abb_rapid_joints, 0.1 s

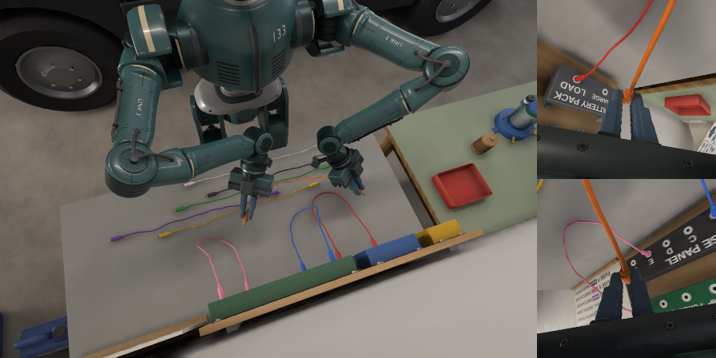R joints 94 18 -116 124 -132 101 -35, 419 -107 980, 63 -33 -71, 54 84 9, 12. L joints 102 33 -136 126 -138 86 -37, 432 245 939, 55 44 -71, -62 79 1, 11. Torso joints 459. Base. Camera 639 -160 1760, -36 17 -92, 31 95 5
T_ROB_R: MoveAbsJ [94.2,17.8,-116.3,123.6,-131.7,100.5,-34.5], vmax, fine, tool0;
T_ROB_R: g_MoveTo 11.5;
T_ROB_L: MoveAbsJ [101.9,33.4,-136.3,125.5,-137.9,86.3,-36.5], vmax, fine, tool0;
T_ROB_L: g_MoveTo 11.5;
Set_torso [459.2];
Set_base [0.0,0.0,0.0];

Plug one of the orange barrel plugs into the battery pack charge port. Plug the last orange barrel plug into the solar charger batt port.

T_ROB_R: MoveAbsJ [95.9,12.7,-113.4,118.1,-131.2,96.4,-41.5], vmax, fine, tool0;
T_ROB_R: g_MoveTo 0.1;
T_ROB_L: MoveAbsJ [102.0,44.3,-135.7,125.5,-147.1,79.5,-50.6], vmax, fine, tool0;
T_ROB_L: g_MoveTo 0.0;
Set_torso [458.3];
Set_base [-0.2,0.0,0.0];
